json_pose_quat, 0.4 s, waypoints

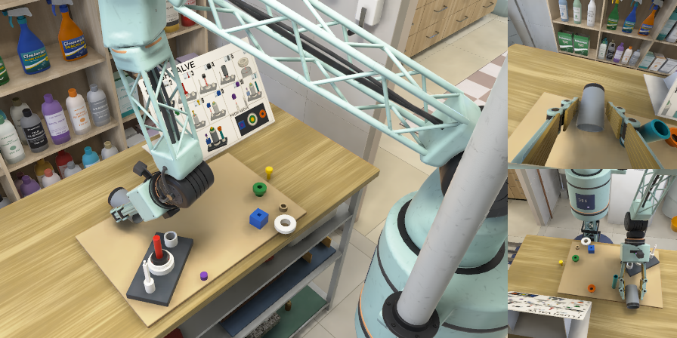R 701 329 49, 70 9 -71, 13 -99 0, 71. Camera -122 676 946, 53 -52 -67, -68 -74 3
{"arm": {"position": [0.701, 0.329, 0.049], "rotation": [0.023, -0.922, -0.061, -0.382], "gripper": 0.071}}

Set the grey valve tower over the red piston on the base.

{"arm": {"gripper": 0.026}}
